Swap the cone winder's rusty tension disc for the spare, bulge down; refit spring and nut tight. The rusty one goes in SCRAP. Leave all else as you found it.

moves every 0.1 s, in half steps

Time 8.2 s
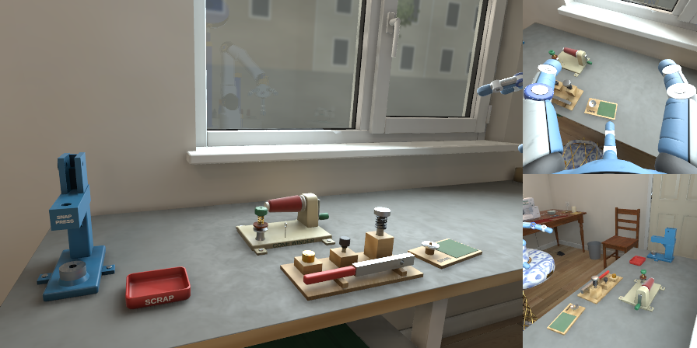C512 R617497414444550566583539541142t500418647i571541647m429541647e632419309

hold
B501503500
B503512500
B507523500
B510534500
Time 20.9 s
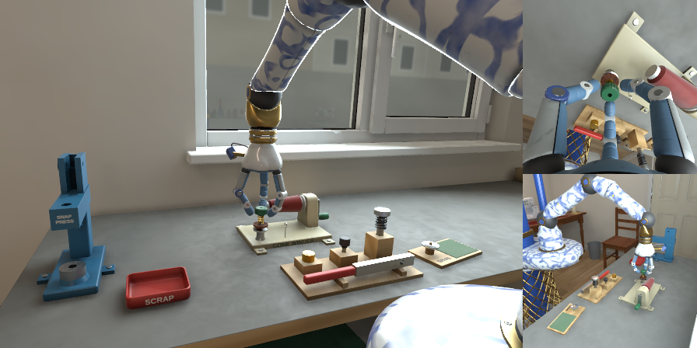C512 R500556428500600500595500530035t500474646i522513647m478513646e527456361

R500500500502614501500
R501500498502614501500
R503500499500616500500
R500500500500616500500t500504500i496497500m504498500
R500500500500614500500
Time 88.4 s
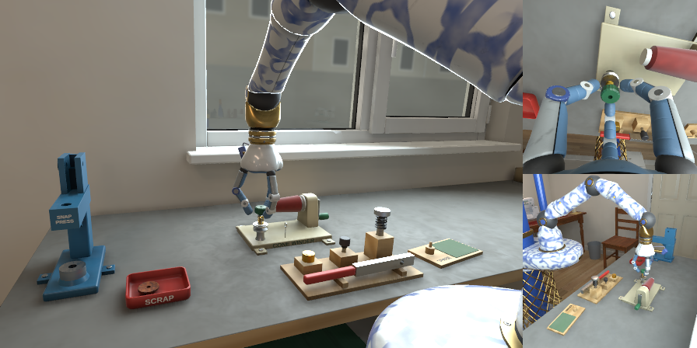C512 R500556428500600500599500512035t500474647i522513646m478513647e522458358

R500500500500384500500
R500500500498384499500
R500500500498384499500
R500500500500384500500
R500498500500384500500
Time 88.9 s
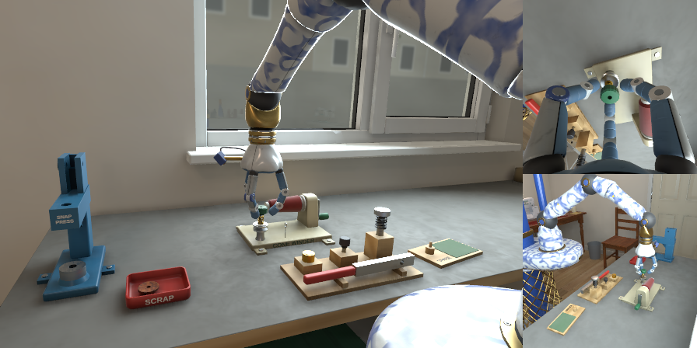C512 R500556428500600500533500594036t500474647i523513646m478513647e529456362

R500498500500384500500
R500500500500384500500
R502500501498382499500
R502500501498382499500
R500500500500384500500
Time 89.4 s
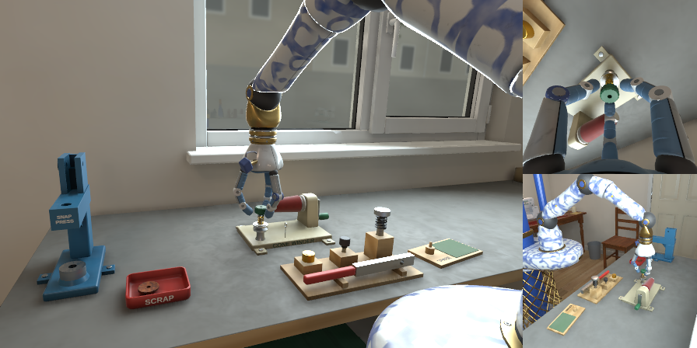C512 R500556428500600500429500570036t500474647i523513646m478513647e536456366

R500498500500384500500
R500498500501384498500
R500500500500384500500
R501500498500384500500
R502500501500384500500t500501500m501499500
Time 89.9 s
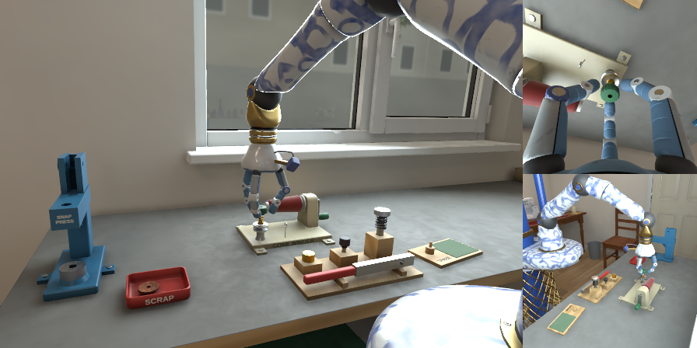C512 R500556428500600500406500467036t500474647i523513646m478513647e544456370

R502500501500384500500t500505500i496498501m505497500
R500500500500384500500
R500500500501414498500t500505500i496498500m505497500
R500500500500462500500t500505500i495497500m504498500
Rt500504499i494497498m506497498
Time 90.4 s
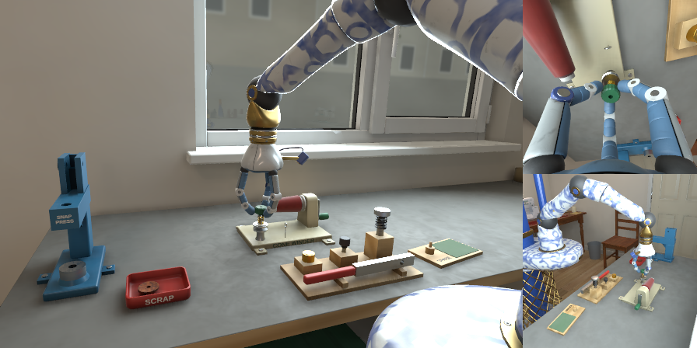C512 R500556428500600500461500408025t500480647i519511647m482510647e549458373

Rt500509496i487493494m513493493
Rt500510494i486492492m515492491
R501500498500532500500t500508496i489494494m512493493
R501500498500580500500t500507497
R500498500500608500500t500510495i486493493m515492492
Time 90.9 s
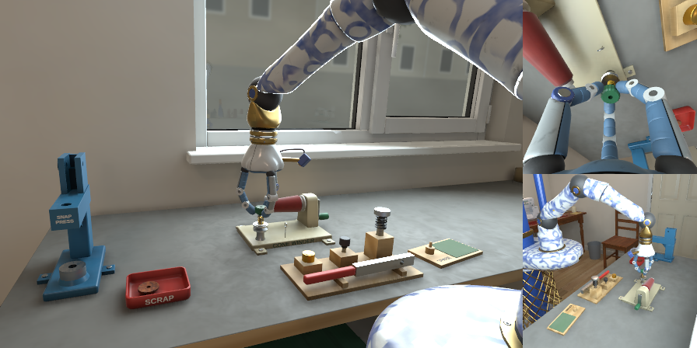C512 R500556428500600500437500423022t500481646i517509646m483509646e547458372

R500498500500616500500t500514493i482491490m519490489
R500498500500616500500t500516492i479490488m521488487
R498498499500616500500t500517492i478489487m522487486
R498498499500616500500t500517491i477488486m523487485
R500498500500616500500m523488486
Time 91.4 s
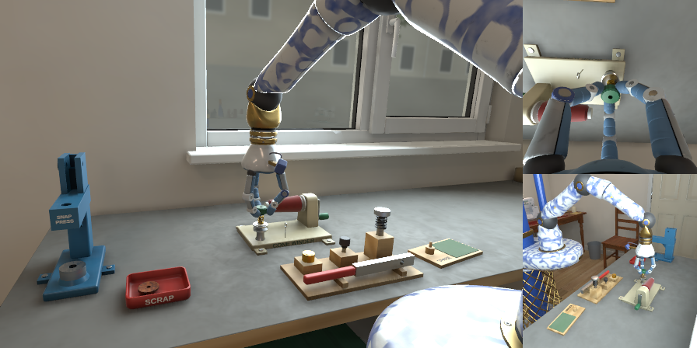C512 R500556428500600500403500523021t500482646i517509646m484508646e540456368

R500498500500618500500i478489486m522488486
R499498502502618501500
R499498502502616501500
R499498502500616500500
R499498502500616500500
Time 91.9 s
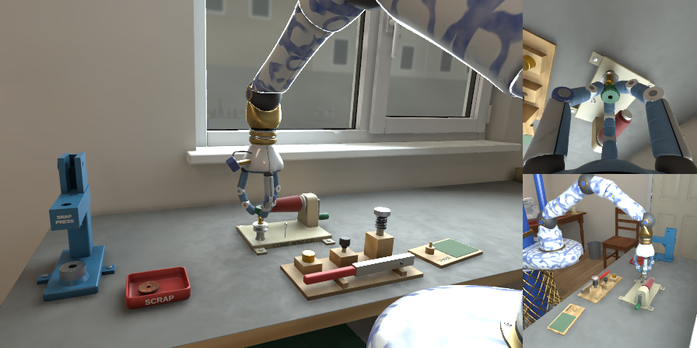C512 R500556428500600500478500598021t500482646i517508646m484508646e532456364

R499498502502616501500t500518491i477490486m523487485
R499498502502616501500
R501498503502616501500
R501498503502618501500
R502498501500618500500
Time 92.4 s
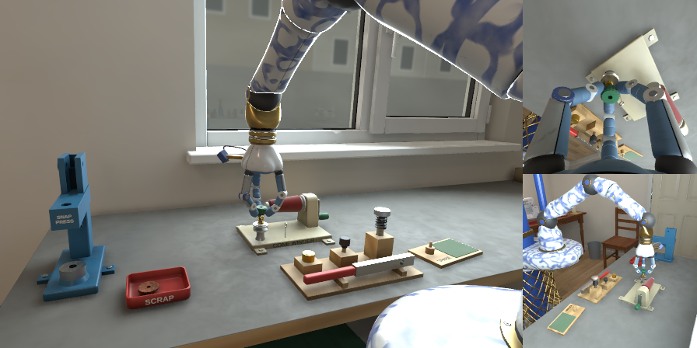C512 R500556428500600500578500562020t500482646i516509646m484508646e525457360

R502498501500616500500
R502498501503616499500
R502498501503616499500
R502498501500616500500t500517491i479489487m522489486
R502498501500616500500t500508497i489495495m511494495
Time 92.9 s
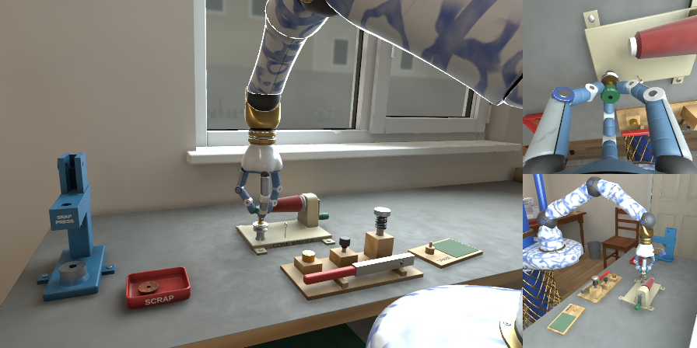C512 R500556428500600500590500457020t500482646i516509646m484508646e518460357

R502498501502616501500t500499500i500500501m501500500
R501496498502586501500i501501500m499500500
R501498498500538500500t500498500i501501500m499500500
Rt500499499i501501499m499500499
Rt500497499i502502499m498501499
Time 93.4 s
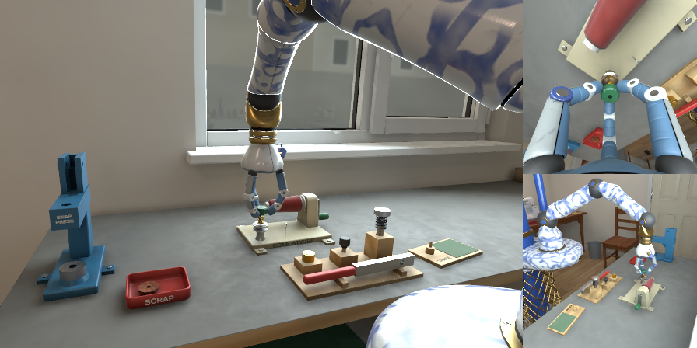C512 R500556428500600500549500413026t500479646i518510646m481509647e515462355

Ri503502499m497502499
R500500500500488500500t500498500
R500500500500446500500t500498501i502501501m497502501
R500500500501404498500t500498501i502501501m498502501
R502500501499386497500
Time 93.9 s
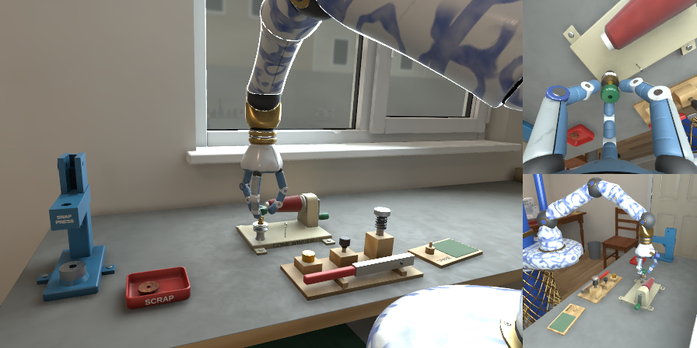C512 R500556428500600500579500438033t500476646i522512646m478511646e517461356

R500498500498384499500
R500498500500384500500m500501500
R502498501500384500500t500499500
R500500500498384499500
R500500500498384499500
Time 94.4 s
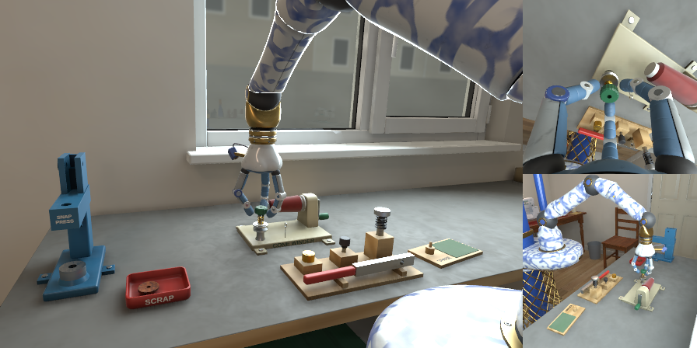C512 R500556428500600500590499544035t500474646i522512646m478513647e524458359

R500500500500384500500
R500500500500382500500
R500500500498382499500
R500500500498384499500
R502500501498384499500i500501500
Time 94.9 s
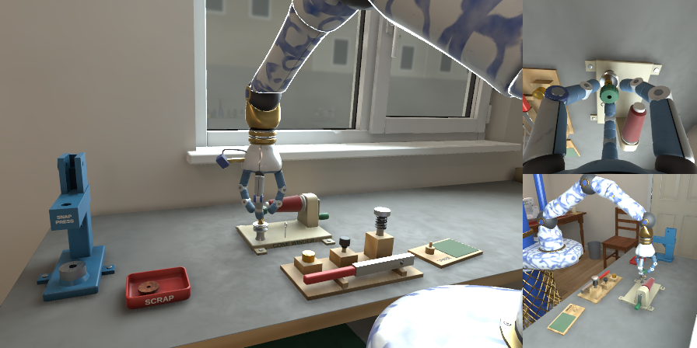C512 R500556428500600500499500600035t500474646i522512646m478513647e531456363

R502498501500384500500
R500498500500384500500
R501500498498384499500
R500500500498384499500
R500500500500384500500
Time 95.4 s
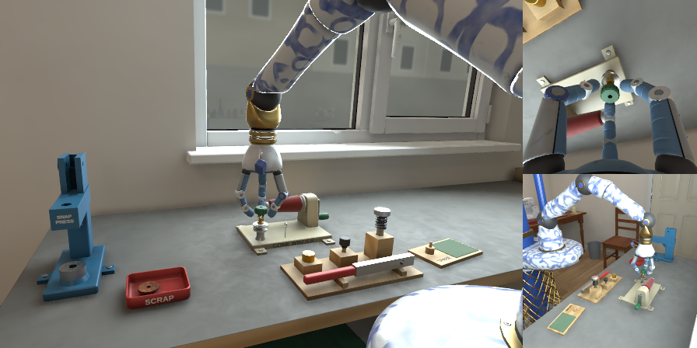C512 R500556428500600500410500543035t500474646i522513646m478513647e538456367

R500500500500384500500
R500500500500384500500
R500500500500384500500
R501500498500384500500t500502500i498498500m503498500
R500500500500384500500t500504500i496497500m504498500
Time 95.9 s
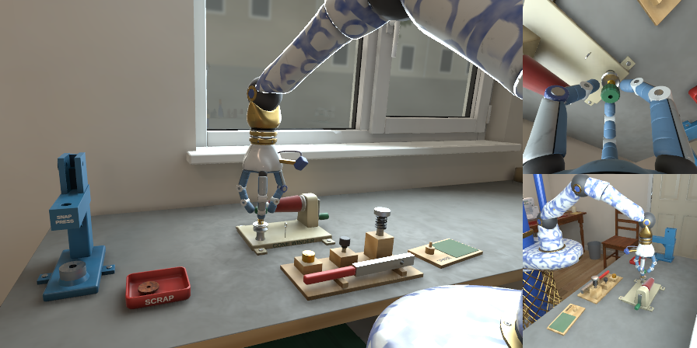C512 R500556428500600500415500447035t500474646i522513646m478513647e546457371

R500500500501394498500m504498500
R500500500501438498500t500504500i496498500m504498500
R500500500500480500500t500504500i496498500m504498500
Rt500504500i500500501m503498500
Rt500501499i497498498m503498498
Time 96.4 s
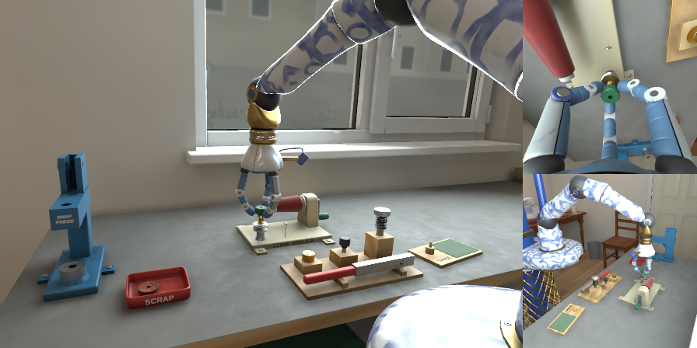C512 R500556428500600500462500408025t500480646i518511647m483510647e549459373

R500500500500512500500t500506497i489493494m511494494
R500500500500556500500t500511494i482489490m517490490
R500498500500598500500t500512494i482490490m517490490
R500498500500614500500t500513494i480490489m518489489
R500498500500616500500t500515493i478490487m520488487
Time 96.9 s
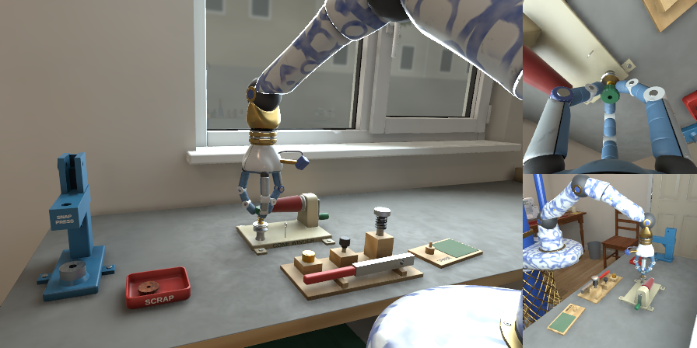C512 R500556428500600500415500447021t500482645i517508646m484509646e545457371

R500498500500616500500t500517491i476489485m523486485
R500498500502618501500t500517491i474488484m524485484
R500498500502618501500
R500498500500616500500
R501498503500616500500i475489485m524486484
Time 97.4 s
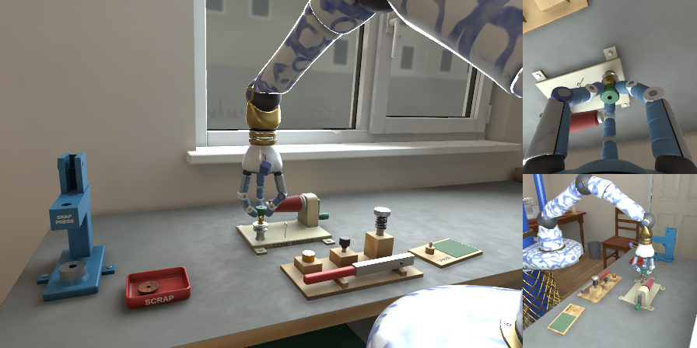C512 R500556428500600500416500554020t500482645i516508645m484509646e537456367

R501498503502616501500
R502498501502616501500
R502498501500616500500
R502498501500616500500
R502498501502616501500
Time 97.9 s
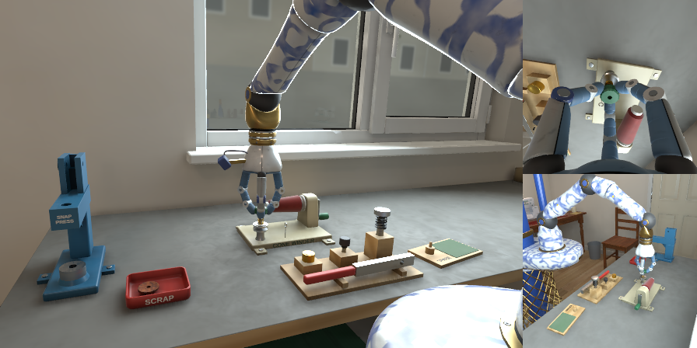C512 R500557428500600500511500599020t500482645i516508645m484509646e530456363

R502498501502616501500
R502498501502616501500
R502496501500618500500
R500496500500618500500
R500498500502616501500
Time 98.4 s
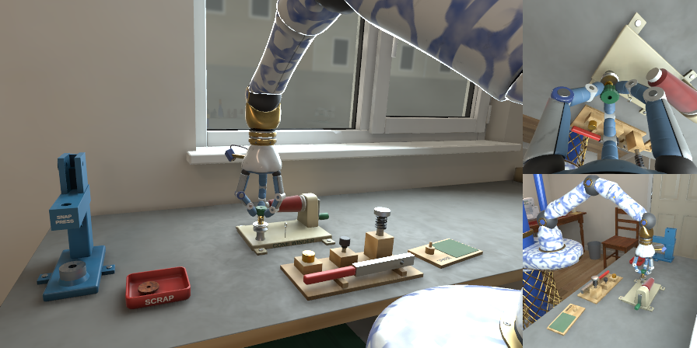C512 R500557428500600499595500533020t500482645i516508645m484509646e523458359

R500498500502616501500
R500496500500616500500
R500496500500616500500t500513494i482493491m518490490
R500498500502616501500t500504499i494498498m506497498
R500498500503604499500t500499500i501500500m499500500
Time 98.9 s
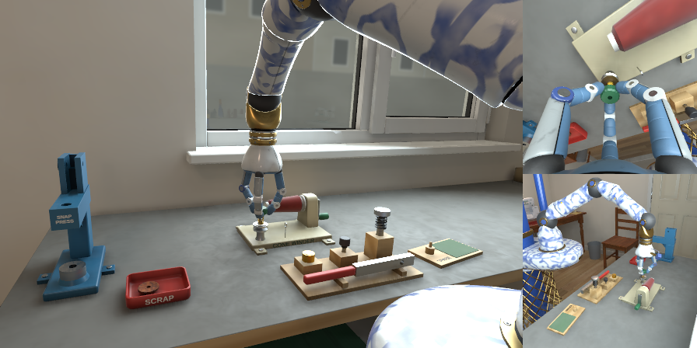C512 R500557428499600500571500429021t500482645i516509646m483509646e517461356

R501498498500562500500t500498500m499500500
Rt500498499i501500499m499500499
R500498500500502500500t500498499i501501499m498500499
Rt500497499i502502499m498501499
Rt500498500
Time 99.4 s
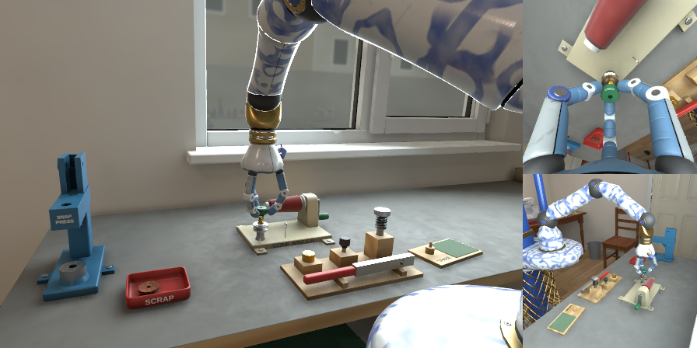C512 R500556428500600500549500413027t500479645i519510646m481510646e515462355

R501500498500488500500
R501500498499446497500t500499501i502501501m498501501
R502500501499404497500t500498501i502501501m498501501
R501500503500386500500t500498501i502501501m498502501
R500500500500384500500t500498501
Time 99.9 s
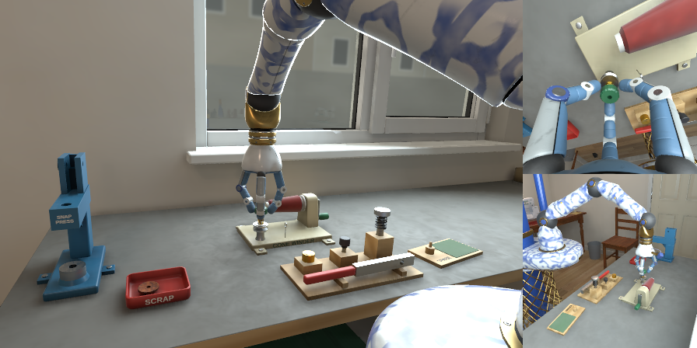C512 R500556428500600500590500457033t500476646i522512646m479512646e518460357

R500500500498384499500i501501500
R500498500498382499500
R500498500500384500500
R500500500500384500500
R500500500498384499500
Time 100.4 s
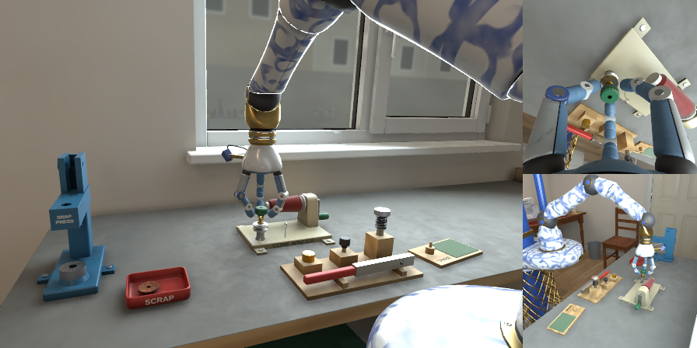C512 R500556428500600500578499563035t500475646i523513646m478513646e525457360

R502498501498384499500
R502498501500384500500
R500500500500384500500
R501500498498384499500
R500500500498384499500
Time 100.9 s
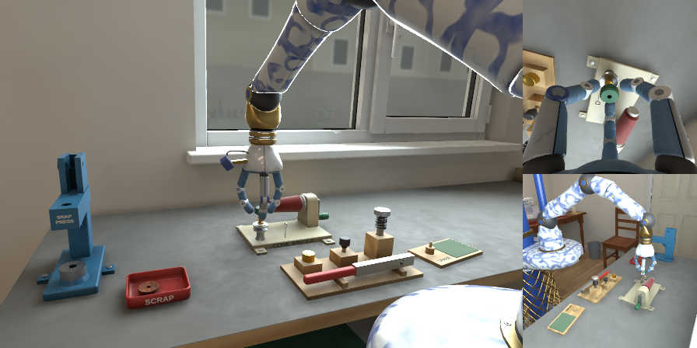C512 R500556428500600500477500597035t500475646i523513646m478513646e533456364

R500500500498384499500
R500500500498384499500
R500500500500384500500
R500500500500384500500
R500500500500384500500
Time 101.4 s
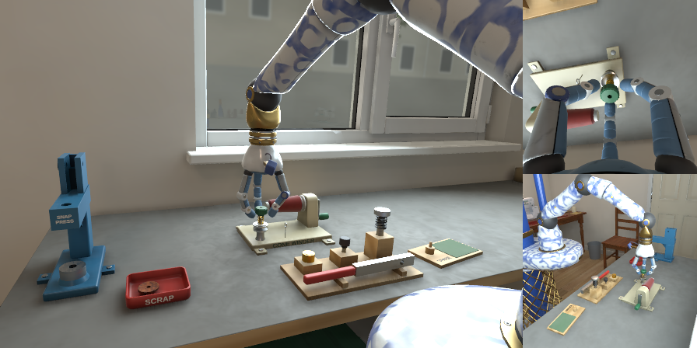C512 R500556428500600500402500522035t500475646i523513646m478513646e540456368

R500500500498384499500
R501500498498384499500
R500500500500384500500t500503500i498499500m502498500
R500500500500384500500t500504500i496498500m504497500
R500500500500394500500t500504500
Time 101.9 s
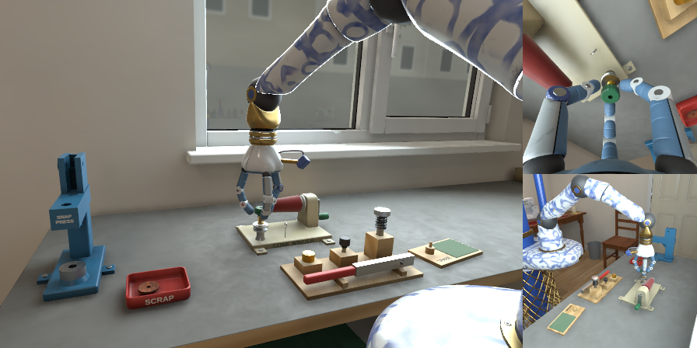C512 R500556428500600500437500422032t500477646i521512646m479512646e547458372

R502500501500438500500t500504500i496498500m504498500
R500498500500480500500t500504500i496498500m504498500
Ri496498500m501500500
R500500500t500502499i497498498m504498498
R500500500500512500500t500509496i487493493m514492493
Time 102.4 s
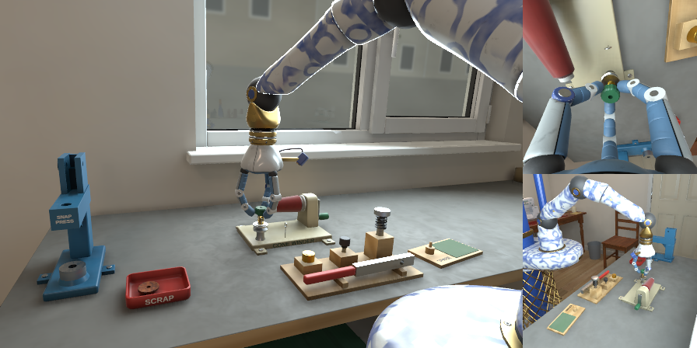C512 R500556428500600500461500408025t500481646i518510647m482510647e548459373

R500500500500556500500t500515492i480488488m521488487
R500500500502598501500t500512494i484491491m517490490
R501498498502614501500t500513493i482491490m518489489
R501498498500616500500t500515492i479489488m520488488
R500498500500616500500t500517491i477488486m523486486
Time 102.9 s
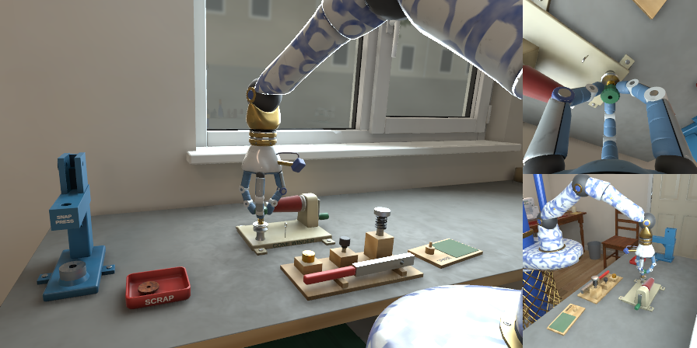C512 R500557428500600500405500468021t500482645i517509645m484509646e543457370

R500498500500616500500t500518490i476487485m524485484
R500498500500616500500
R500498500502616501500
R500498500502616501500
R500498500499618502500
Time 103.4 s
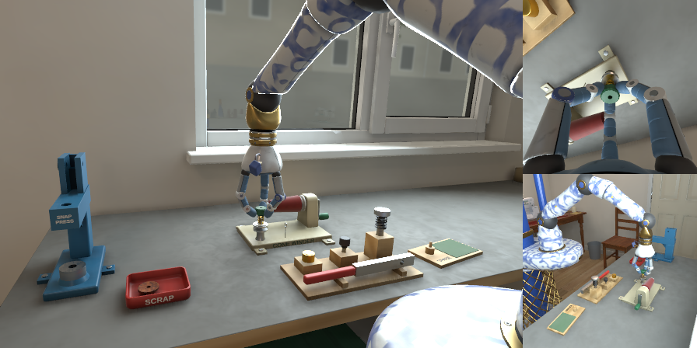C512 R500557428500600500422500563021t500482645i517509645m484509646e536456366

R500498500499616502500
R500498500502616501500
R500498500503616499500
R500498500500616500500
R500498500500616500500
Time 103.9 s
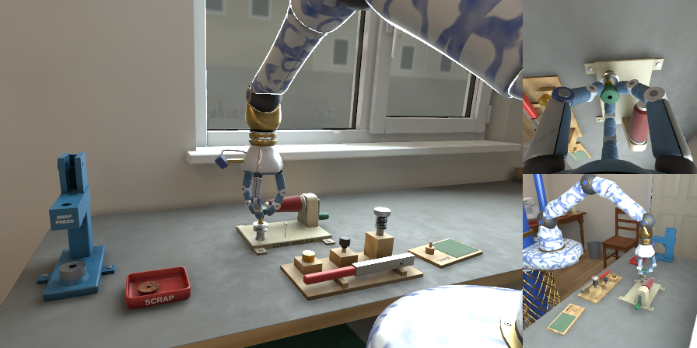C512 R500557428500600500533500594021t500482645i516509645m484509646e529456362

R500498500502616501500
R499496502502618501500
R499496502500618500500m523485484
R500498500500616500500
R500498500502616501500
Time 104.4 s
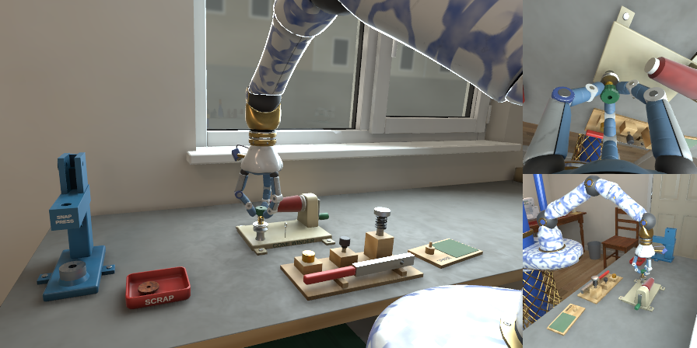C512 R500557428500600499599500511021t500482645i516509645m484509646e522459358

R500496500502616501500
R500496500500616500500t500513494i484491491m517489490
R500498500500616500500t500504499i495497498m505497498
R500498500501606498500t500499500i501500500m499500500
R500498500501562498500t500499500i501501500m499500500
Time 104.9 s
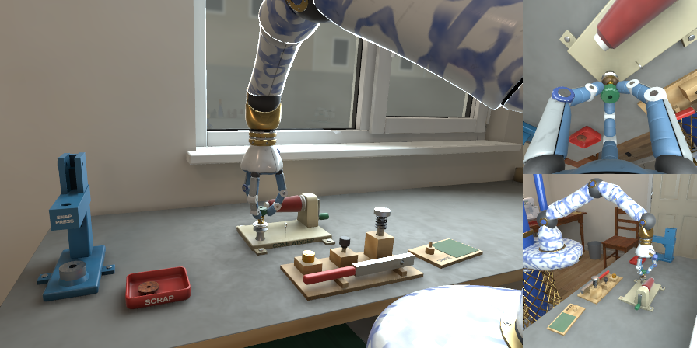C512 R500557428500600500557500417023t500481646i518510646m483510646e515462355

R502498501500520500500t500498499i501501499m499501499
Rt500498499i501501499m499501499
Rt500497499i502501499m498501499
R500500500t500498500i502501500
R500500500500472500500
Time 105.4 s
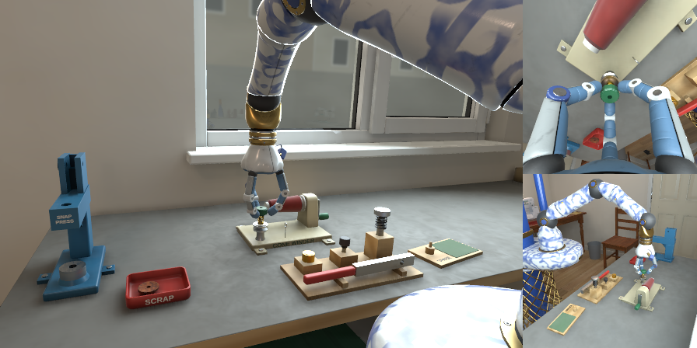C512 R500557428500600500549500413029t500478645i520511645m480511646e515462355

R500500500500426500500t500498501i501501501m498501501
R500500500500396500500t500498501i502501501m498501501
R500500500500386500500t500498501
R500498500500384500500t500498501i502501501
R501500498498384499500m499501500
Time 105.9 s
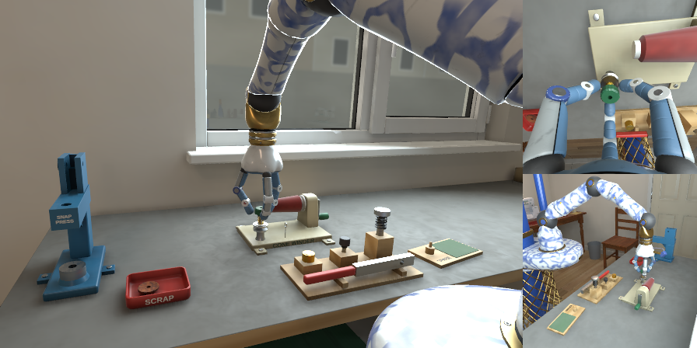C512 R500557428500600500597500476033t500475646i521512646m478512646e520459358

R500500500500384500500
R500500500500384500500
R503500499500384500500
R500498500500384500500
R500498500498384499500
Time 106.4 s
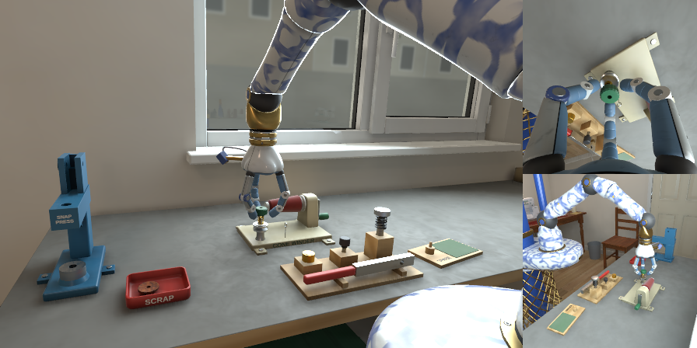C512 R500557428500600500556500583035t500474647i522513647m478513646e528456361

R500500500498384499500
R502500501500384500500
R500500500500384500500
R500500500500384500500
R500500500500386500500
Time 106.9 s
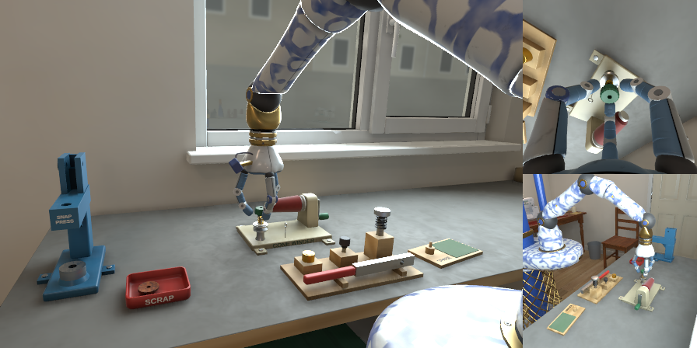C512 R500557428500600500450500586035t500474647i522513647m478513646e535456365

R500498500500386500500
R500500500499384497500
R500500500499384497500
R500500500500384500500
R502500501500384500500
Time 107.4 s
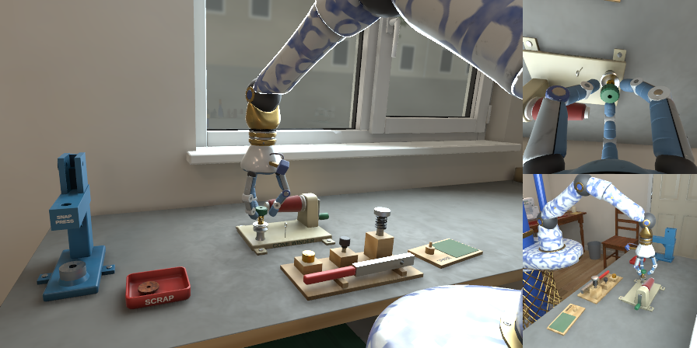C512 R500557428500600500400500493035t500474647i522513647m478513646e542457369

R501500498500384500500
R500500500500384500500
R500500500500384500500
R500500500500384500500
R501500498498386499500
